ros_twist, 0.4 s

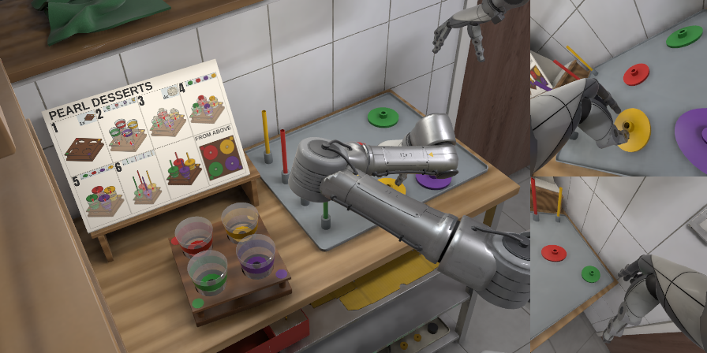R 675 -273 246, 0 0 -100, 94 34 0, 104, tips 9 -10 133, 25 112 135, 6 113 135, -11 113 131. L 565 58 59, 1 0 -100, -94 -35 -1, 22, tips 14 -24 134, 17 -77 135, 7 -47 80, -11 -44 71. Base. Camera -228 864 1112, 64 -36 -68, -55 -83 -8

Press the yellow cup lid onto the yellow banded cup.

right_twist: {linear: {x: 0.000, y: 0.000, z: 0.000}, angular: {x: 0.00, y: 0.00, z: 0.00}}
right_gripper: {position: 0.104}
right_thumb: {thumb_x: 0.000, thumb_y: 0.000, thumb_z: 0.000}
right_index: {index_x: 0.000, index_y: 0.000, index_z: 0.000}
right_middle: {middle_x: 0.000, middle_y: 0.000, middle_z: 0.000}
right_ring: {ring_x: 0.000, ring_y: 0.000, ring_z: 0.000}
left_twist: {linear: {x: 0.000, y: 0.005, z: -0.002}, angular: {x: 0.00, y: 0.00, z: 0.00}}
left_gripper: {position: 0.022}
left_thumb: {thumb_x: 0.000, thumb_y: 0.000, thumb_z: 0.000}
left_index: {index_x: 0.000, index_y: 0.000, index_z: 0.000}
left_middle: {middle_x: 0.000, middle_y: 0.000, middle_z: 0.000}
left_ring: {ring_x: 0.000, ring_y: 0.000, ring_z: 0.000}
cmd_vel: {linear: {x: 0.000, y: 0.000}, angular: {z: 0.000}}
